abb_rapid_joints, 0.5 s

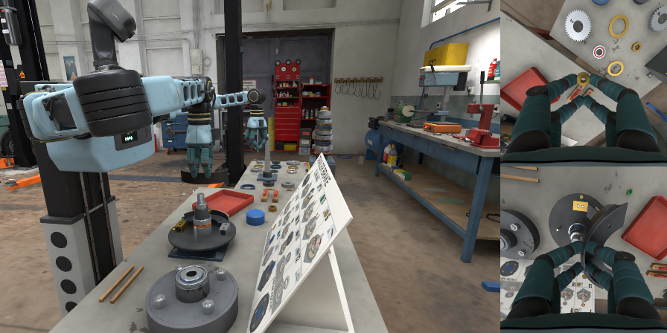R joints 96 33 -85 123 99 -95 -6, 342 -60 1056, -1 -1 -100, -12 99 -1, 0, tips 19 -7 130, 19 8 130, -19 8 130, -19 -7 130. L joints 88 83 -81 99 91 -97 -128, 434 449 1040, 0 0 -100, 81 58 0, 13, tips 19 14 131, 19 -15 131, -19 -5 130, -19 5 130. Torso joints 732. Base. Camera 584 -749 1258, -15 96 -25, 99 15 -1
T_ROB_R: MoveAbsJ [96.4,33.2,-85.1,122.8,99.3,-94.5,-6.5], vmax, fine, tool0;
T_ROB_R: g_MoveTo 0.0;
T_ROB_R: Set_thumb [18.7,-7.0,129.6];
T_ROB_R: Set_index [18.6,8.5,130.4];
T_ROB_R: Set_middle [-18.6,8.5,129.9];
T_ROB_R: Set_ring [-18.6,-7.1,129.9];
T_ROB_L: MoveAbsJ [88.4,82.7,-81.1,98.7,91.0,-97.1,-128.4], vmax, fine, tool0;
T_ROB_L: g_MoveTo 13.0;
T_ROB_L: Set_thumb [18.5,14.0,130.5];
T_ROB_L: Set_index [18.6,-15.2,130.7];
T_ROB_L: Set_middle [-18.6,-5.2,130.0];
T_ROB_L: Set_ring [-18.6,5.5,130.3];
Set_torso [732.0];
Set_base [0.0,0.0,0.0];

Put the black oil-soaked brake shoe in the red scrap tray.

T_ROB_R: MoveAbsJ [93.7,5.5,-90.4,101.9,93.9,-89.1,-9.9], vmax, fine, tool0;
T_ROB_R: Set_thumb [18.6,15.2,116.4];
T_ROB_R: Set_index [18.6,-26.0,105.9];
T_ROB_R: Set_middle [-18.6,-25.2,106.3];
T_ROB_R: Set_ring [-18.6,25.6,105.6];
T_ROB_L: MoveAbsJ [88.6,82.7,-80.9,98.7,91.1,-97.4,-128.3], vmax, fine, tool0;
T_ROB_L: g_MoveTo 0.0;
T_ROB_L: Set_thumb [18.5,2.4,126.1];
T_ROB_L: Set_index [18.6,3.9,122.6];
T_ROB_L: Set_middle [-18.6,11.3,120.4];
T_ROB_L: Set_ring [-18.6,-12.0,120.7];
Set_torso [729.9];
